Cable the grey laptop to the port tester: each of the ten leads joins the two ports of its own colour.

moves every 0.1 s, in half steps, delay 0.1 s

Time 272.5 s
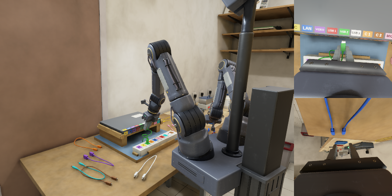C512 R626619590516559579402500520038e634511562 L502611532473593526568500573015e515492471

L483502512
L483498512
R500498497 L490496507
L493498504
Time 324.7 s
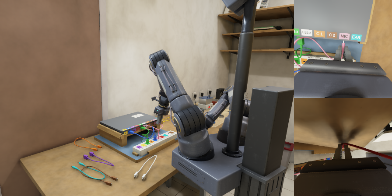C512 R560633515430559459551500414009e654557578 L523610558481597517568500573008e517503491

L488498510
L485496513
L481496515
L479496516
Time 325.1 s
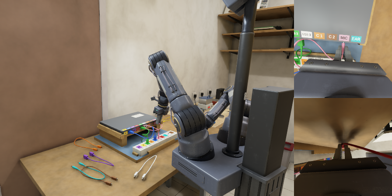C512 R560633515430559459551500414009e654557578 L523611559482597516568501573008e516504492

L478496518
L481494515504500504500
hold
hold
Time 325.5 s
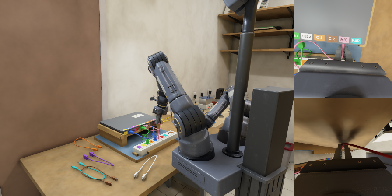C512 R560633514430559459551500414009e654557578 L522611560483597515569501573008e515505492

hold
hold
L492496506503500503500
L497498500500500500510
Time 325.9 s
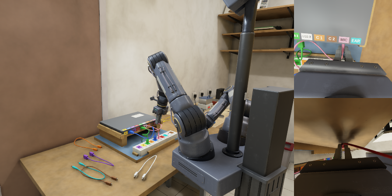C512 R560633514430559459551500414009e654557578 L522611560483597515569501573008e515505492

L499498499500500500509
hold
hold
L503498497
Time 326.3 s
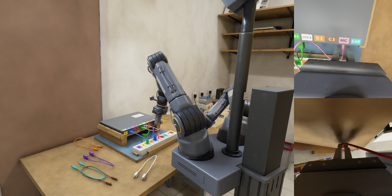C512 R559633515430559459551500414009e654557578 L521611560483598514568501573017e515504492

hold
R499494499
R497466500501502499500
R492434503503508494500e491426492 L500494497
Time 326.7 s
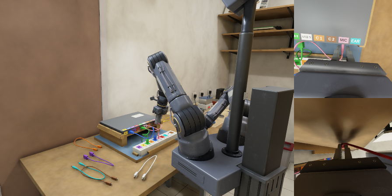C512 R559632515430559459551500414009e654557578 L522611560483597515569501573017e515504492

R475416512505526480500e467398486 L500472497
R461408521507542466500e434362471 L498448496500500500518
R461420521507546463500e416344449 L490438493
R464434518506544467500e420350428 L480438489
